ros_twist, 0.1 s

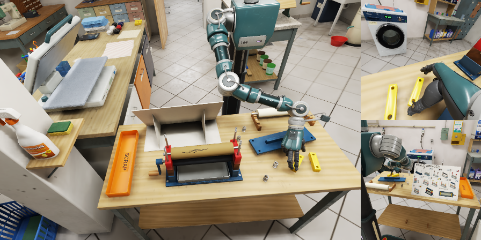R 611 166 870, 28 32 -91, 77 -64 0, 96, tips 15 -12 123, 23 106 124, 6 106 125, -10 40 66, -21 39 59. Base. Camera 1090 -277 1630, -70 -10 -71, -4 99 -10

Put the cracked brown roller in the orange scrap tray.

twist: {linear: {x: -0.001, y: -0.010, z: 0.114}, angular: {x: 0.00, y: 0.00, z: 0.00}}
gripper: {position: 0.093}
thumb: {thumb_x: 0.001, thumb_y: 0.091, thumb_z: 0.011}
index: {index_x: -0.001, index_y: -0.062, index_z: 0.009}
middle: {middle_x: 0.001, middle_y: -0.065, middle_z: 0.001}
ring: {ring_x: 0.000, ring_y: 0.000, ring_z: 0.000}
little: {little_x: 0.000, little_y: 0.000, little_z: 0.000}
cmd_vel: {linear: {x: 0.000, y: 0.000}, angular: {z: 0.00}}
